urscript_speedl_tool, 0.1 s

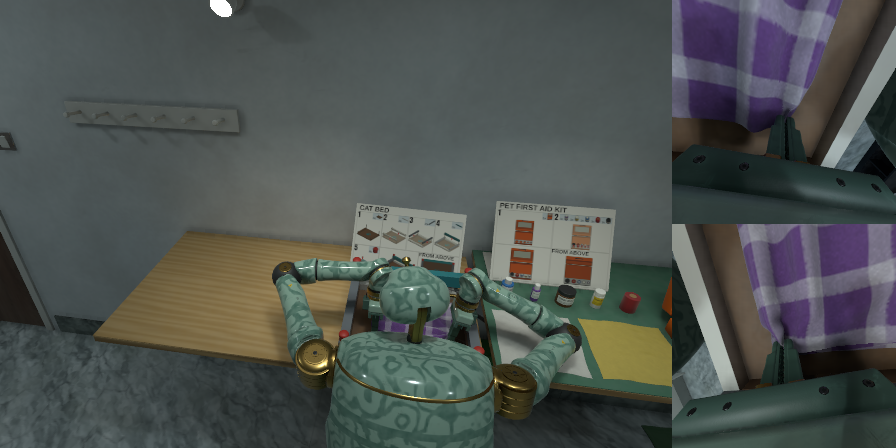R 372 995 972, -24 96 -13, 15 16 98, 4. L 131 995 1010, -4 98 -18, -15 -18 -97, 2. Base. Camera 1834, 0 51 86, 100 0 0

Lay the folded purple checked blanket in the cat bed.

speedl(in_tool([-0.005, -0.008, 0.003, 0.03, -0.07, 0.03]), a=5) # right
rq_move(186) # right
speedl(in_tool([0.004, 0.008, 0.008, 0.00, 0.00, 0.00]), a=5) # left
rq_move(186) # left
set_base([0.000, 0.000, 0.00])
